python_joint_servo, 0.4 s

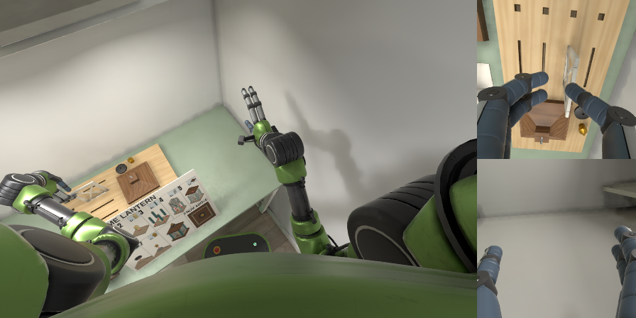R joints -15 -14 140 0 -80 0, 529 -100 445, 96 25 -8, 7 2 100, 126, tips 0 -75 146, 12 74 147, -12 74 147. L joints 55 15 87 19 -67 150, 415 640 189, -1 -1 -100, 89 45 -2, 20, tips 0 19 145, 12 -18 147, -12 -18 146. Torso joints 793. Base. Head -8 64. Camera 94 -7 977, 43 -6 -90, -14 -99 0
right.servo_j([-0.264, -0.242, 2.444, -0.005, -1.403, 0.006])
right.gripper.move(0.126)
right.move_thumb(0.000, -0.075, 0.146)
right.move_index(0.012, 0.074, 0.147)
right.move_middle(-0.012, 0.074, 0.147)
left.servo_j([0.956, 0.255, 1.523, 0.327, -1.173, 2.618])
left.gripper.move(0.020)
left.move_thumb(0.000, 0.019, 0.145)
left.move_index(0.012, -0.018, 0.147)
left.move_middle(-0.012, -0.018, 0.146)
torso.move(0.793)
base.move(0.000, 0.000, 0.000)
head.move(-0.138, 1.118)

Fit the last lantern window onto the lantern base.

right.servo_j([-0.264, -0.244, 2.445, -0.005, -1.402, 0.006])
left.servo_j([0.906, 0.292, 1.460, 0.306, -1.120, 2.657])
left.move_thumb(0.000, 0.020, 0.145)
left.move_middle(-0.012, -0.017, 0.146)
head.move(-0.139, 1.115)
